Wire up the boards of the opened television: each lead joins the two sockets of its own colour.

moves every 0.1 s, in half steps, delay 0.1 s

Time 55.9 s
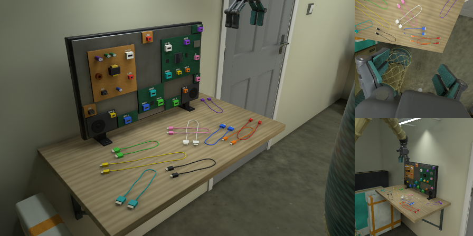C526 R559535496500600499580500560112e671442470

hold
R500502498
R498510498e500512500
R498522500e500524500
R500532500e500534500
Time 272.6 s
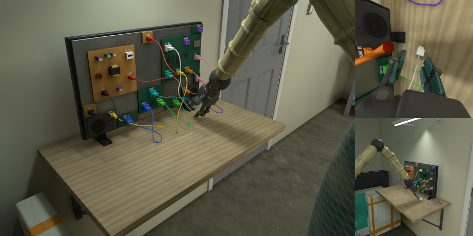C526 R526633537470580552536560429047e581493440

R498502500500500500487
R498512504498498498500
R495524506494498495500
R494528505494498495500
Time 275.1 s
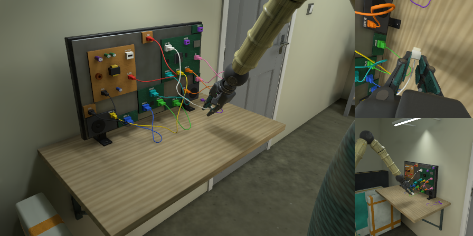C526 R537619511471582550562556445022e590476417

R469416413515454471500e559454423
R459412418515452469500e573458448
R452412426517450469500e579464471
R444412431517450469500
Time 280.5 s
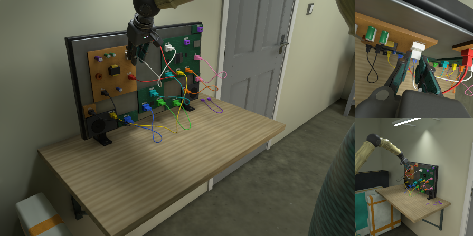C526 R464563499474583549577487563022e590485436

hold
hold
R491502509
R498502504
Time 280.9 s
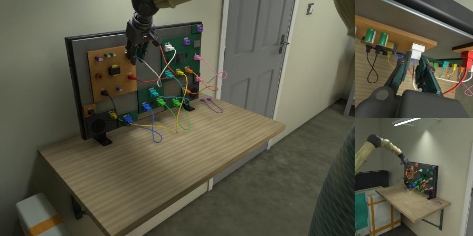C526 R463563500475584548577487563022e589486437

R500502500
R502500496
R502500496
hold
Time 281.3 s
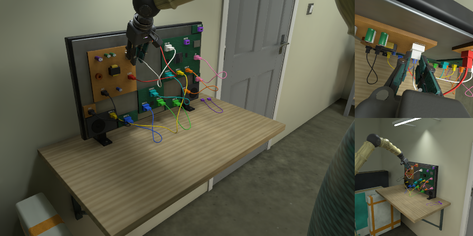C526 R463563500474583550577487563022e590484435

hold
hold
R500500500500500500512
hold
hold
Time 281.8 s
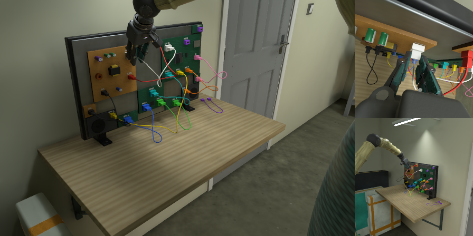C526 R463563500473582550577487563030e590484435

hold
hold
hold
R514484479
R530464458
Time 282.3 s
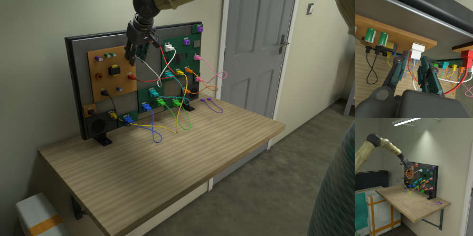C526 R464563499473583550577487563034e590484435

R543438444e551460470
R551426444498500498507
R574436480496502498500
R597452516494502499500
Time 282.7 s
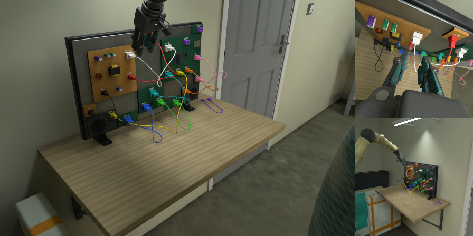C526 R474550488474583550577487563039e600476429

R611472544492504499500e600476531
R613488560490506497500e597488545
R606500569490506497500e588496548
R602506573490506497500e584504547
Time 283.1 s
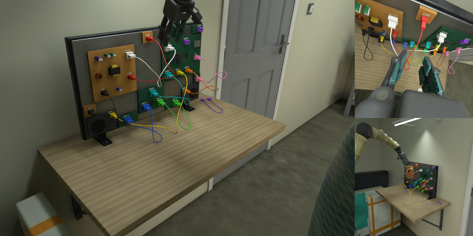C526 R498545498475585546579490561041e621470433

R602510575488506497500e580510551
R600514579488508497500e574516551
R595520583488508497500e566520552
R589524584488508497500e560526551
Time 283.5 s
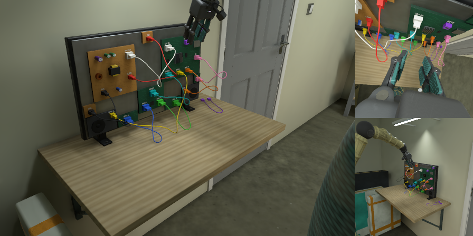C526 R520547515479589540581494558041e639471444

R585526586490508497500e552528553
R585530590490508495500e546532552
R578532591488508495500e536536551
R574536593488508495500e530540553
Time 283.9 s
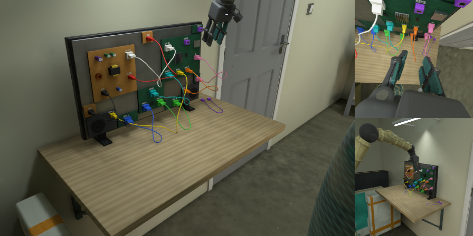C526 R539553534483593533584497553041e652478455

R570540592488508497500e526540552
R570546590488510497500e520542550
R566552590490510495500e514546549
R563562588490508495500
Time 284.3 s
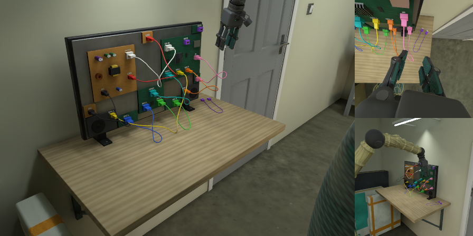C526 R556563554487596524588500548041e658487467

R553574581490508495500
R544586570490508495500
R529600555492508495500e488554549
R513612539492508495500
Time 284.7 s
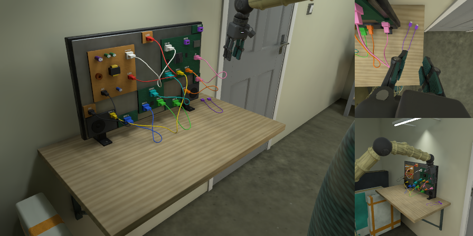C526 R567581571492598517590500543041e658498478

R496620526492506497500
R483620517492506497500
R468614521492506495500e444562541
R457606534494506495500e430574544
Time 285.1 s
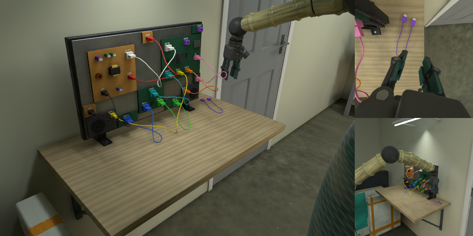C526 R566607577495599510593501538041e651510488

R443588555494506497500e414586543
R434568567496504498500e402596538
R441556557
R456552540
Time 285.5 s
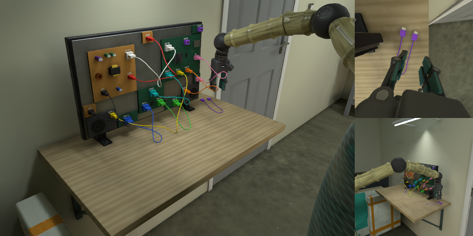C526 R553626589498600506594500535041e632530498

R476544524502500502500
R491538509
R498520502
R500504498
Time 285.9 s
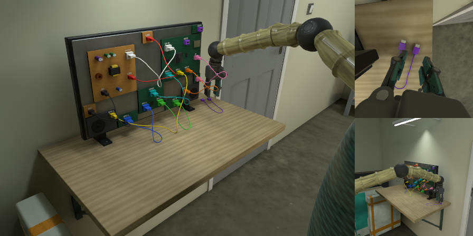C526 R549636594498600506594500534041e623542501

hold
hold
hold
hold
R500512498500502500485
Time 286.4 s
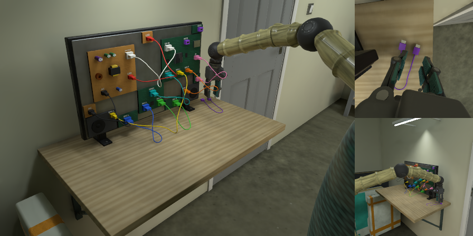C526 R549636594497600506594500535041e623542501

R500526498
R500530500
R500524500
R500518500
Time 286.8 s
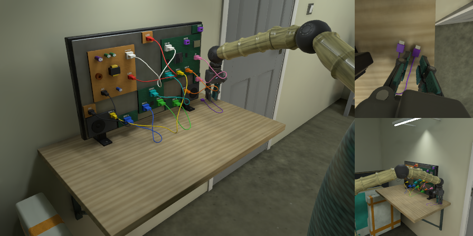C526 R549641594498600506594500534026e623544501

R498514498
R498508500
hold
R500502500500500500474
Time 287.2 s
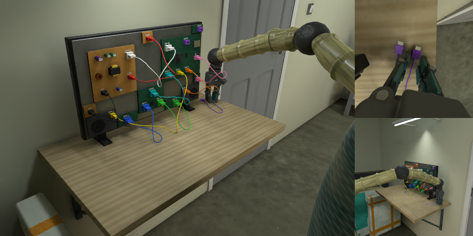C526 R549644594498600506594500534026e622545502

hold
hold
R498502498
hold
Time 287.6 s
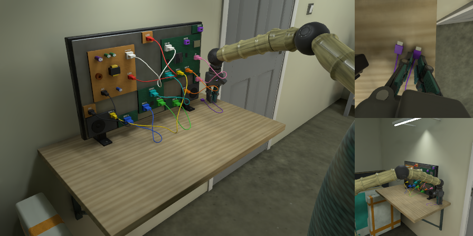C526 R550644594498600506594500534016e622545502

hold
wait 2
R500478498
R500450498500498500500
R504414498e517464491
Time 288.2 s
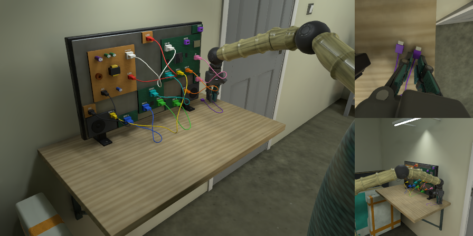C526 R550641594498600506594500534016e622544502

R506392497500494500500
R506380497500490500500
R506376499500488500500
R504374496500488498500
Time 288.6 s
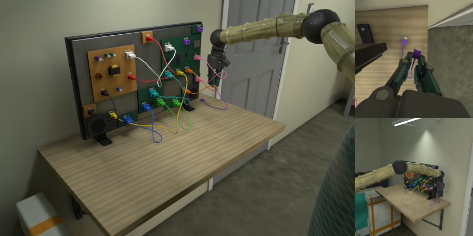C526 R551617594497600507592500539016e626534499

R503376494500488498500e503464484
R501380494500486500500
R502388496498486500500
R502400496500488500500
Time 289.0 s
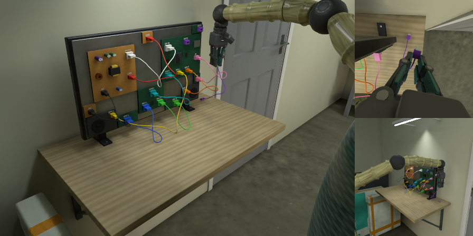C526 R552590593496600506588500548016e628525495

R501412494500488498500
R503424494500486498500
R502434496500486500500
R504440496500488500500
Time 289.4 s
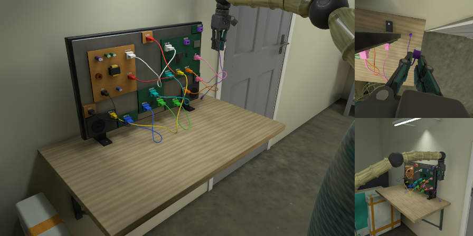C526 R552572592496600506582500557016e625521492

R505444494500488500500
R507446491500488500500
R511448485500488498500e510486495
R520450478500490498500e527476492
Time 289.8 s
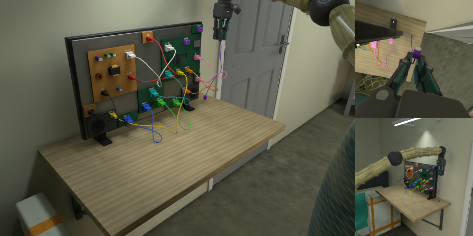C526 R553559591496600505577500564016e624518490

R527454472500492500500e539464485
R525462462
R520470454
R506482448
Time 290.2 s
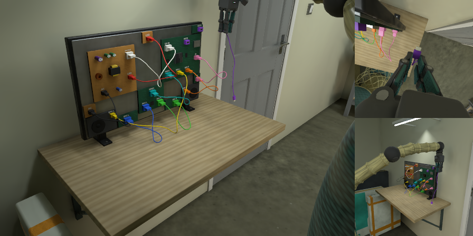C526 R559550584496600506573500568016e632511487

R491492447
R470498449
R454498452
R444498455
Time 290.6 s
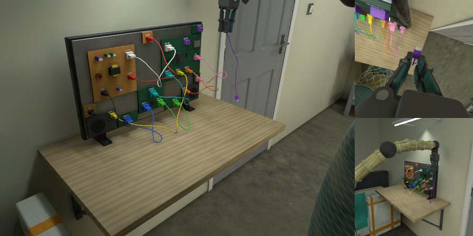C526 R555549573496600506573499568016e639503481

R443500459e475496492
R451498468
R464500479
R475500486
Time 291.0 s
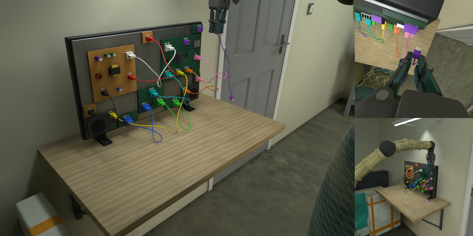C526 R544548565496600505573499568016e634501479

R483500488
hold
R498498498
hold
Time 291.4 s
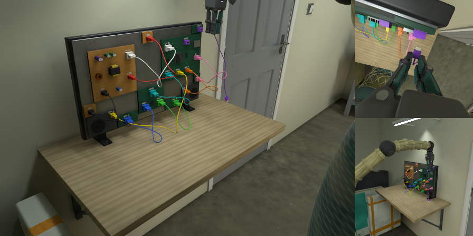C526 R541549563496600505573500568016e631500478

hold
hold
hold
hold
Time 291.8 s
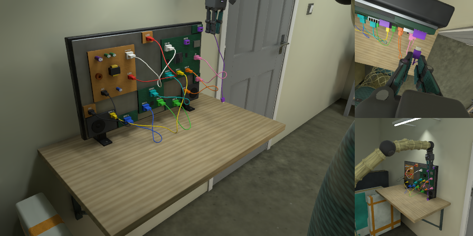C526 R541548563496600505573500568016e631500478

hold
hold
hold
hold
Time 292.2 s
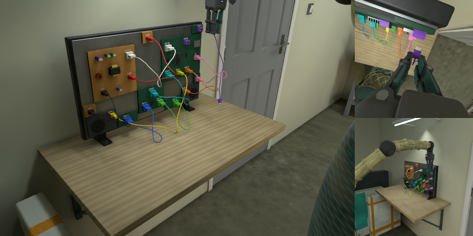C526 R541548563496600505573500568016e631501478

hold
hold
hold
hold
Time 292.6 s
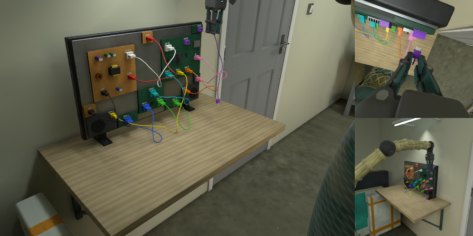C526 R541548564496600505573500568016e631501478

hold
hold
hold
hold
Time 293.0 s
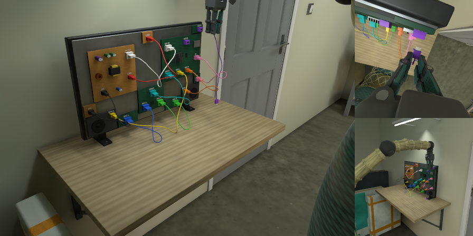C526 R541548564496600505573500568016e631501478

hold
hold
hold
hold
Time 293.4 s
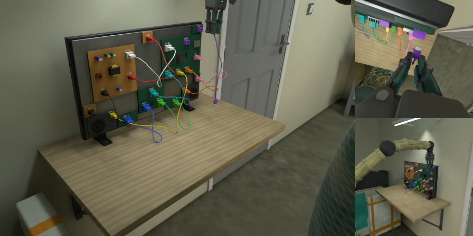C526 R541548564496600505573500568016e631501478

hold
hold
hold
hold
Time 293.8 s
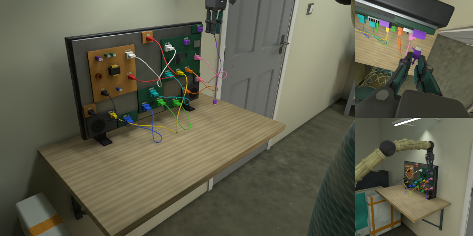C526 R541548564496600505573500568016e631501478

hold
hold
hold
hold
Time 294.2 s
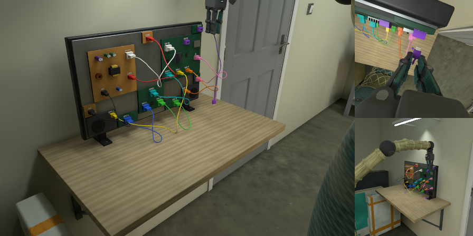C526 R541548564496600505573500568016e631501478

hold
hold
hold
hold
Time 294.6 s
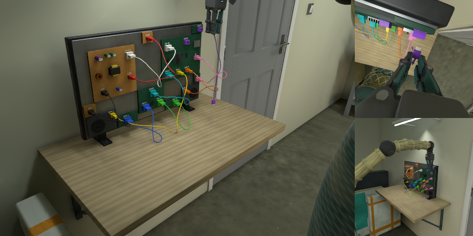C526 R541548564496600505573500568016e631501478

hold
hold
hold
hold
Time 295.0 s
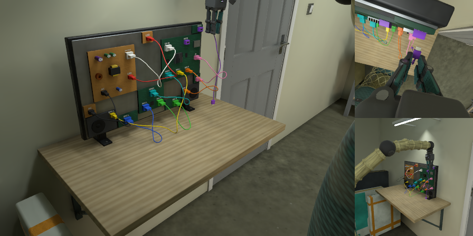C526 R541548564496600505573500568016e631501478

hold
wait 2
R490494499498500500500
R482490500
R480492502
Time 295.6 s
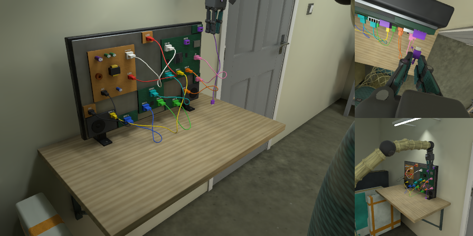C526 R540548564496600505573500568016e630501478

R486494503
R492496503
R496498504
R495500506
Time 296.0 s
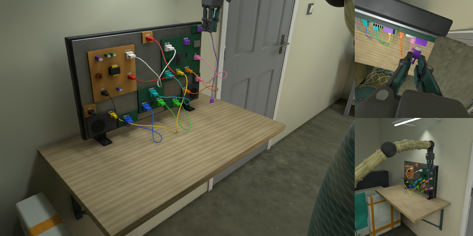C526 R537547564496600504573500568016e626502478

R494500505
R492500505
R491500507
R489500511
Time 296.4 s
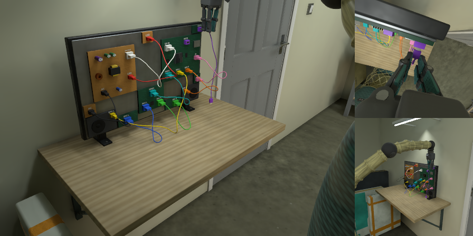C526 R536547566496600504573500568016e623504479

R485500515
R485500515
R487500513
R487500515
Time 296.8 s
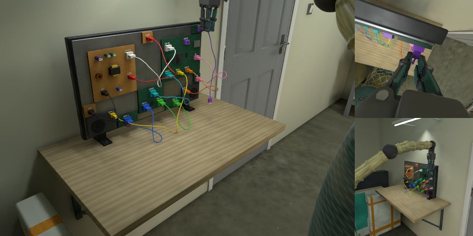C526 R535547567497600503573501568016e619507480

R487500513
R493500507
R498502502
R502500498
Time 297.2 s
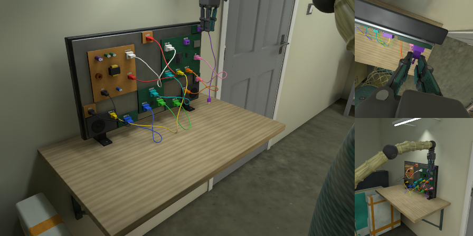C526 R535547567497600503573500568016e619507480

R503500494
hold
hold
hold
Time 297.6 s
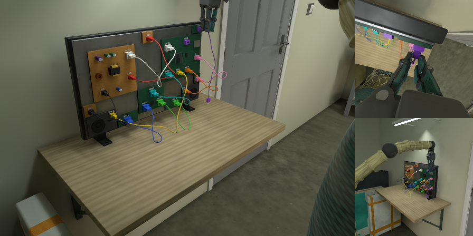C526 R535547567495600505574500568016e622504479

hold
hold
R503498494
hold
